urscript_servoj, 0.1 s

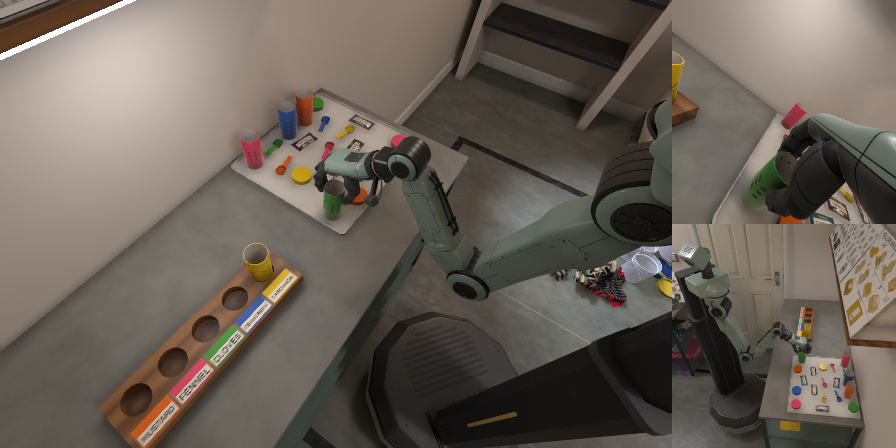R joints -37 10 133 -1 -97 0, 472 321 102, 14 10 -98, 79 59 17, 50, tips 20 21 149, 31 89 150, 8 90 150, -14 49 77. Torso joints 534. Base. Camera -76 526 822, 52 -20 -83, -31 -95 4
servoj([-0.6521, 0.1829, 2.3215, -0.0096, -1.6849, 0.0077])
rq_move(144)
set_thumb([0.020, 0.021, 0.149])
set_index([0.031, 0.089, 0.150])
set_middle([0.008, 0.090, 0.150])
set_ring([-0.014, 0.049, 0.077])
set_torso([0.534])
set_base([0.000, 0.000, 0.0000])

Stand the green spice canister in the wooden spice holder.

servoj([-0.6526, 0.1849, 2.3243, -0.0099, -1.6897, 0.0080])
rq_move(177)
set_thumb([0.021, 0.035, 0.146])
set_index([0.030, 0.081, 0.149])
set_middle([0.008, 0.082, 0.148])
set_ring([-0.014, 0.049, 0.074])
set_base([0.000, 0.000, -0.0002])
